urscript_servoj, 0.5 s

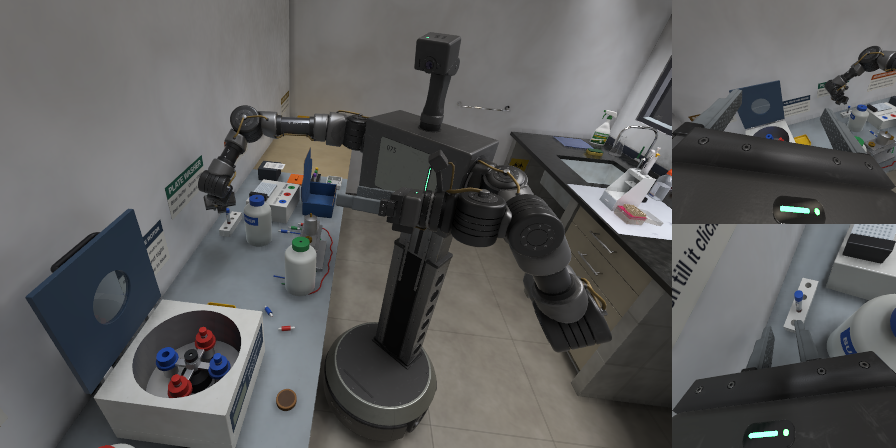R joints 96 47 -141 81 -83 -14 58, 422 -652 187, -27 -66 -70, -93 36 2, 30. L joints 69 46 -23 116 -56 8 -103, 547 157 644, 41 -91 -7, -87 -37 -32, 110. Torso joints 861. Base. Camera 961 503 940, -61 -57 -56, -71 70 7
servoj([1.6723, 0.8190, -2.4564, 1.4052, -1.4521, -0.2373, 1.0056]) # right
rq_move(186) # right
servoj([1.2060, 0.8034, -0.4018, 2.0160, -0.9763, 0.1440, -1.8064]) # left
rq_move(0) # left
set_torso([0.861])
set_base([0.000, 0.000, 0.0000])

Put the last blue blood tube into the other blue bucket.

servoj([1.6072, 0.9148, -2.4606, 1.2101, -1.4296, -0.1492, 0.9887]) # right
servoj([1.2032, 0.8056, -0.4002, 2.0155, -0.9752, 0.1464, -1.8080]) # left
set_base([0.000, 0.000, 0.0003])
